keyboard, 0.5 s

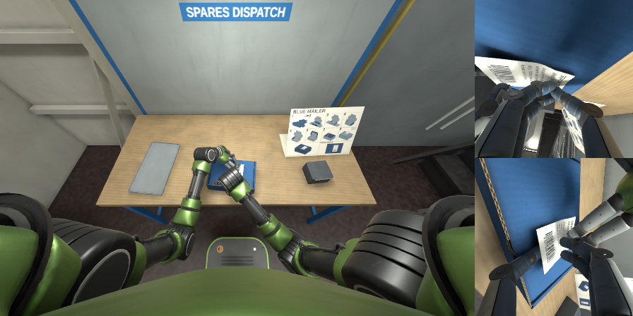R -12 762 358, 8 71 70, 8 -71 70, 22, tips 0 -22 146, 12 17 147, -12 17 147. L -3 768 438, 64 76 -7, -2 11 99, 0, tips 0 4 145, 12 -6 144, -12 -4 147. Base. Head 0 58. Camera 1668, 0 85 53, 100 0 0

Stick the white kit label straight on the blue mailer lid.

R> a1 s6 thumb 0 2 0
